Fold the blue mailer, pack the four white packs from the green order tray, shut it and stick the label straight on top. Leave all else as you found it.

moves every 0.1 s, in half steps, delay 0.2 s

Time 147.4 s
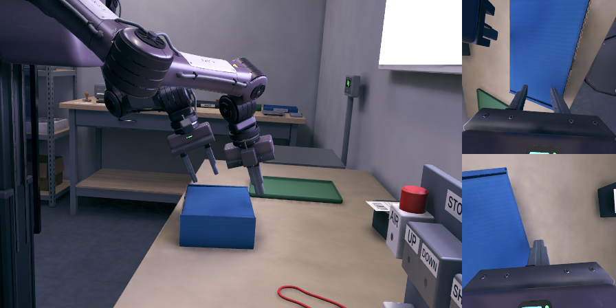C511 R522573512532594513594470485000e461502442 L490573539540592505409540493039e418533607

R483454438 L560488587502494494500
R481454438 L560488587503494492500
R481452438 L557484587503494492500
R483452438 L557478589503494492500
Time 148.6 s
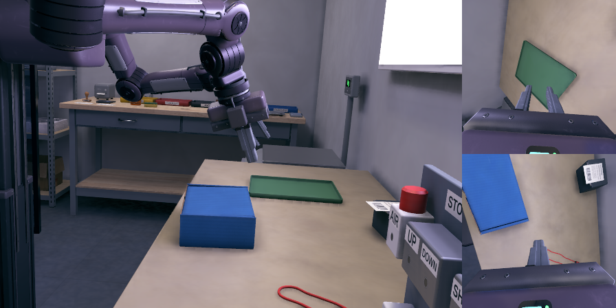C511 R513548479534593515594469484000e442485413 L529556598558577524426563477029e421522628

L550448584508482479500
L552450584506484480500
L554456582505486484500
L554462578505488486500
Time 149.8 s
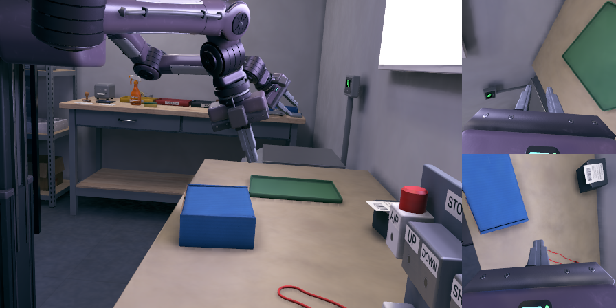C511 R514548479534593515594469484000e442485413 L555536635569558544452582469029e431505641

L498500498
R498498498 L498500496
hold
hold
hold
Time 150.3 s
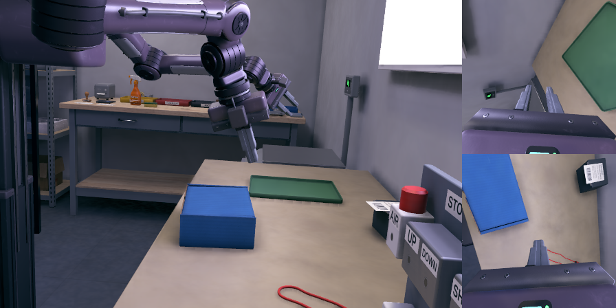C511 R514548479533593515594469484000e442485413 L555536635569558544452582469029e432505641

B500499497
B499498487
B497496473
B495494459
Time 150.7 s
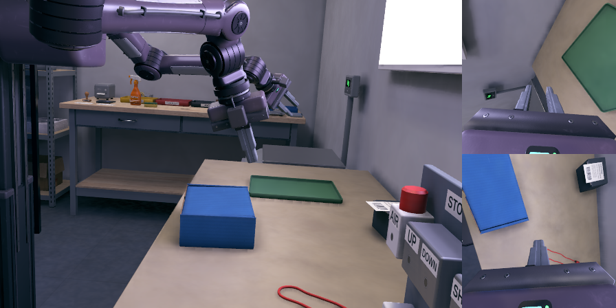C511 R513548478534593514594469484000e442485412 L556536633569558544451582469029e432505641

B493492447
B492490439
B492489433
B492489430
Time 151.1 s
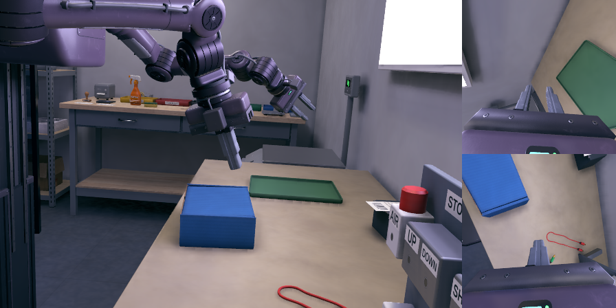C511 R502548458535593509590469471000e425485404 L566536606574558534447582476029e443505632

B492489429
B492490432
B492491438
B493492446
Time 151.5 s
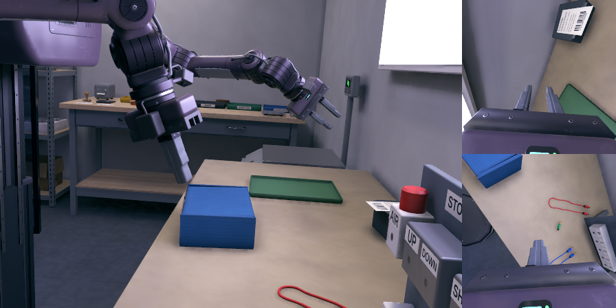C511 R480548429536593502582469452000e394485394 L574536560580558517444582488029e460505613

B495493458
B497495470
B499498484
hold
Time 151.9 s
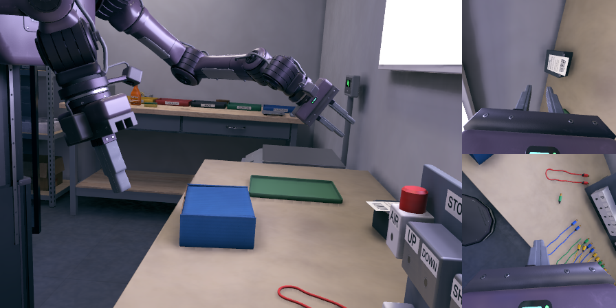C511 R461548412537593496574469440000e368485391 L573536527582557505443582497029e470505595

hold
hold
hold
hold
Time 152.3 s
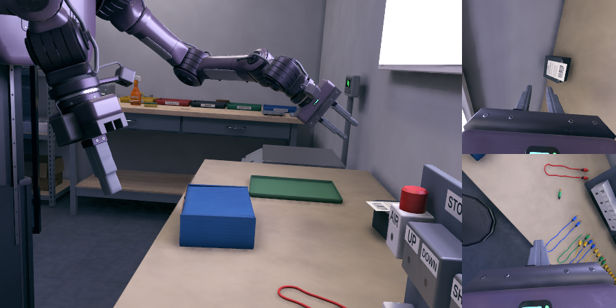C511 R460548411536593496573469439000e364485391 L574536524582558503442582498029e471505592

hold
hold
hold
hold
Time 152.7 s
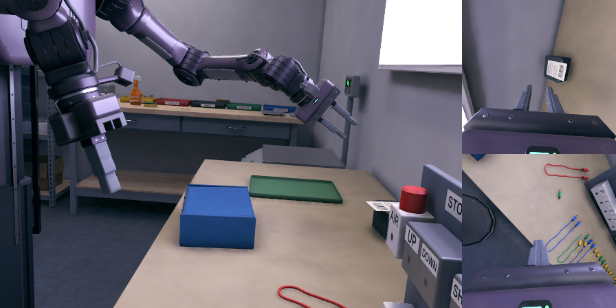C511 R459548411536593495573469439000e364485391 L574536524582558503442582498029e471505593

R498502501 L496502502
R496514502e504516500 L496512502e502516495
R496530502e504534500 L498528501e504534494
R497542499e504546500 L498542501e504542494
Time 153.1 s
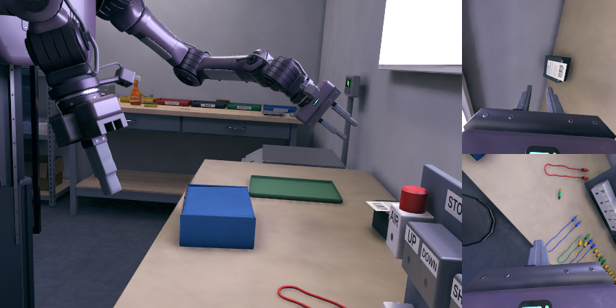C511 R459548411536593495573469439000e364485391 L574537524582558503442582498029e471505593

R500550500e504548503 L498550501e503542496
R498548501e504544503 L498548501e502540495
R498540501e503540501 L496540502e502538495
R498532501e504538500 L496532502e502538495
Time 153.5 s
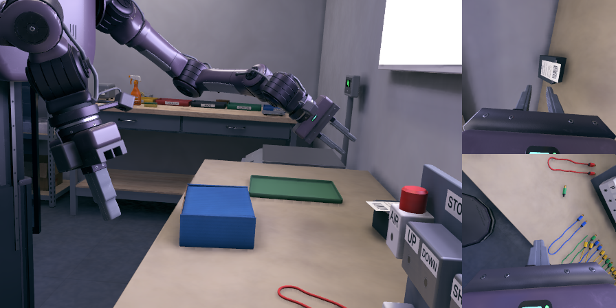C511 R459559411536593496573469439000e364494391 L574547524582558503442582498029e471513593

R496534502e504538500 L496534502e504538494
R498534501e504538500 L498534501e504538494
R497534499e504540500 L498532501e504538494
R498530501e506538499 L498528501e504540494
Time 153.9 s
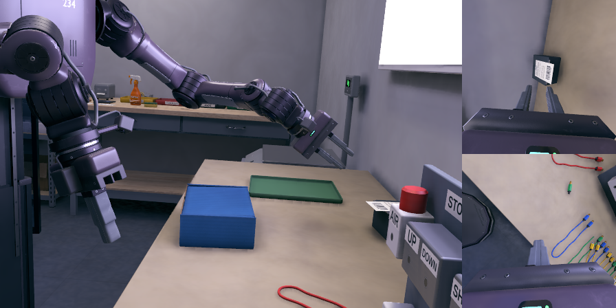C511 R459567411536593496573469439000e364503391 L574556524582558503442582498029e471521593

R498518501e506530499 L498518501e504534494
hold
hold
hold
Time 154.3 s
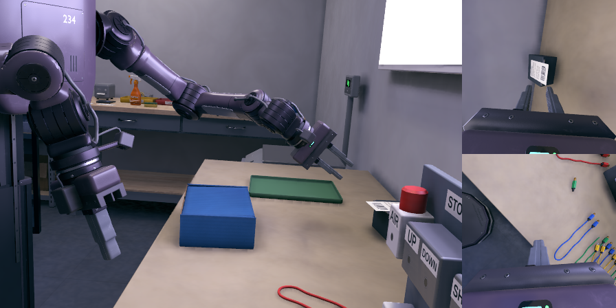C511 R459573411536593496573469439000e364510391 L574561524582558503442582498029e471530592

hold
hold
L507518501500500491500
L518538500499500480500
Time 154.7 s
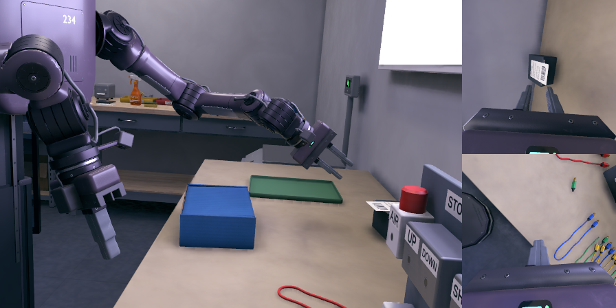C511 R459573411536593495573469439000e364510391 L574561524582558503442582498029e471530592

L527554505502500472500
L532564506501500466500
L536566505500500464500
L539556503501500466500
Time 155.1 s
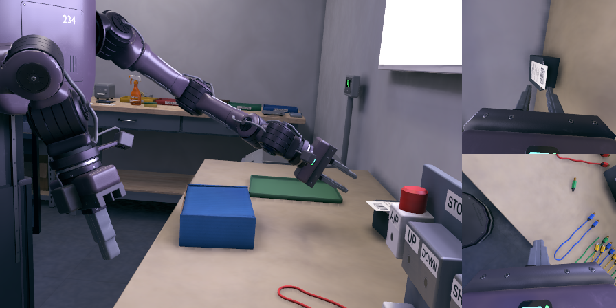C511 R459573411536593495573469439000e364510391 L579571525590544504456590498029e474527592

L546532502501500479500
L550514502501500493500
L546502502
L532500502
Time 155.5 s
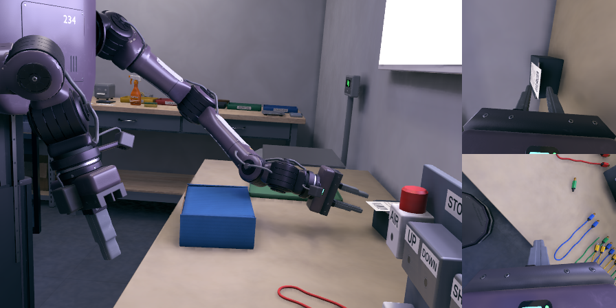C511 R459573411536593496573469439000e364510391 L589581525596526504474597499029e476531580

L517498503
hold
hold
L498498501500500500470
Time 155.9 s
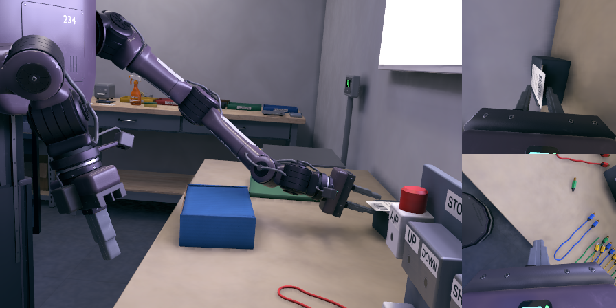C511 R459573411536593496573469439000e364510391 L596582526596526504474597499029e478531574

hold
hold
hold
hold
hold
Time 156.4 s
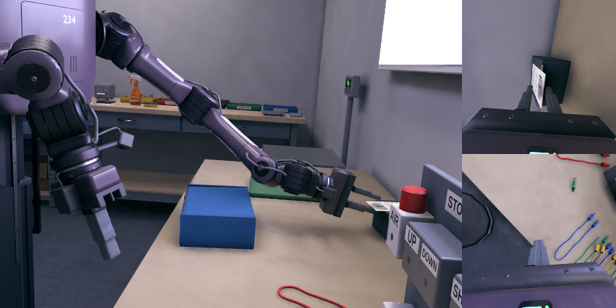C511 R459573411536593496573469439000e364510391 L596582526596526504474597499018e478531573

hold
hold
R505500511500498500500 L492486502
R512500525500496500500e525502501 L487470502
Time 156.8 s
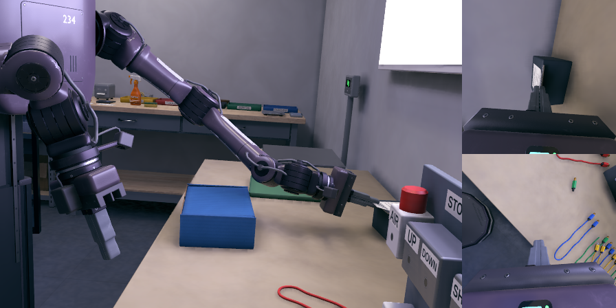C511 R459573411536593496573469439000e364510391 L596581526597526504474597499000e478531573

R524498544500492500500e543498501 L483452502
R536496560500490500500e563498505 L479442503
R543498570500488500500e573494509 L458442501
R545498574500486500500e574488510 L434448497
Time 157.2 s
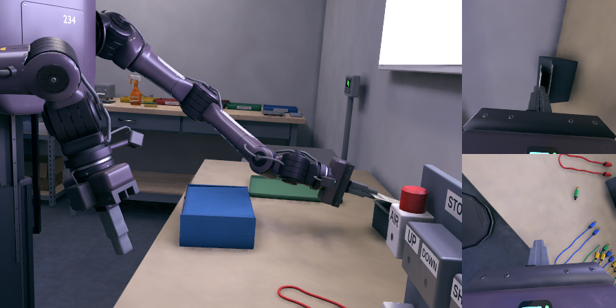C511 R464573418536593497575469442000e369510391 L594573526596526504474597499000e478529579

R545498574499486498500e575490517 L414468498
R545498574499488498500e577486520 L398490497
R545498574500486500500e578490526 L394500497
R544498572500486500500e572500534 L395500496
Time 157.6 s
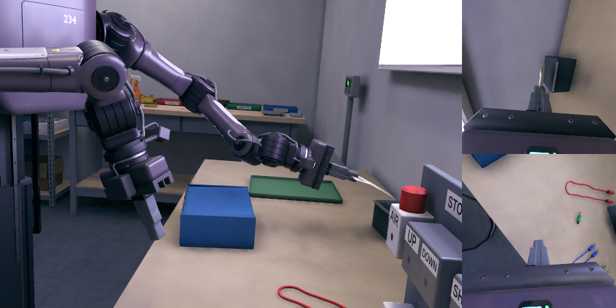C511 R474573434537593501581469450000e385508393 L578565525596526504474596499000e476524591

R544500572500486500500 L394502494
R543498570500488500500 L399502494501500497500
R530498552502492499500 L425502497
R518498531501494497500 L452500497
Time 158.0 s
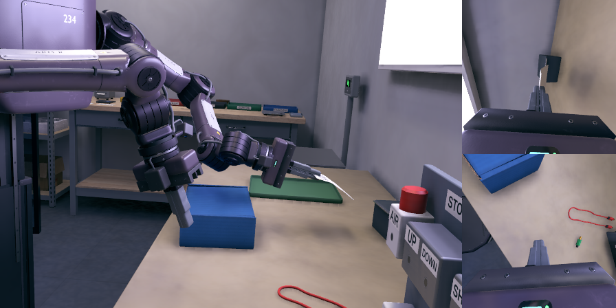C511 R485573451536593504586469459000e401507400 L555565524596527503474596499000e474523596

R511498523499494498500 L461500497
R513498522500496500500 L462498496500500500500
R513498522500496500500 L462500492e483532493
R512498525500496500500 L461500493e446570500
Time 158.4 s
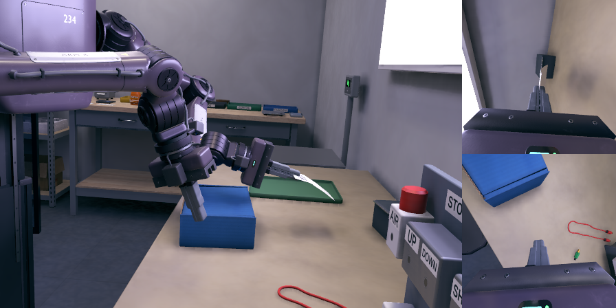C511 R490573458536593506588469464000e408508406 L544566524597526503474597499000e474525594

R517498534500494500500 L450500498e411594504
R525498541502492499500 L436498502e393592499
R527498547502490499500 L429498501e390580494
R534500555499490498500 L419500498501500497500e382570487
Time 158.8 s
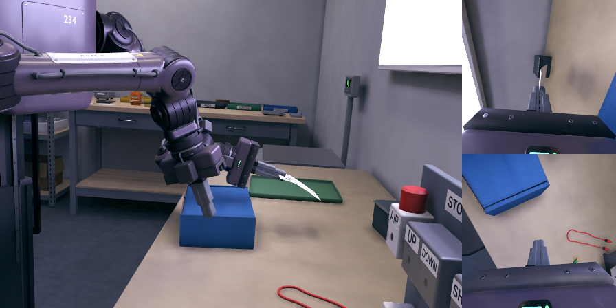C511 R494573465535593508589469467000e414508410 L534566523596527503473596499000e463538594

R542500566499488498500 L404500496e371558483
R545498574500486500500 L395500496e371542483
R542498573500486500500 L393500495499500498500e377526485
R540498567500488500500 L396498493e379514486
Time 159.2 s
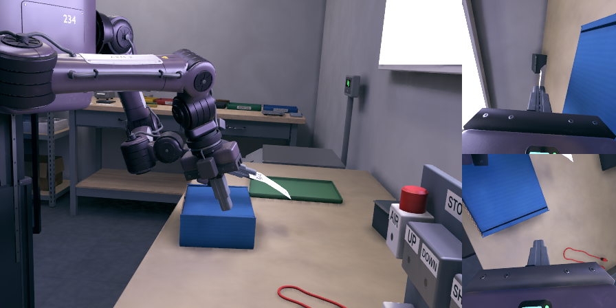C511 R503573479535593511592469475000e423507420 L515566523596527503473596499000e436553592

R536496560501490497500 L403498492e380500488
R526496543501492497500 L428500493e401492489
R514498524 L454498493e433492491
R507500510500498500500 L478498495e466496494
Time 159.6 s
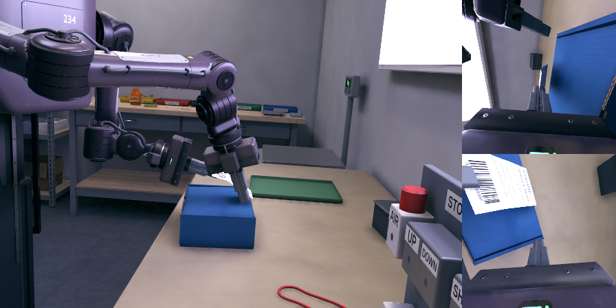C511 R512573494534593514594469484000e431505435 L494567522596527503473596499000e409556589

L492500497
hold
L496498497
hold
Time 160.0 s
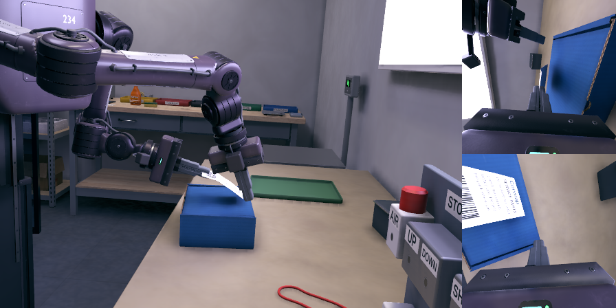C511 R514573496533593515594469485000e433504439 L490567522596526503474597499000e399554588

hold
R496498500
R495496498 L497498499
hold
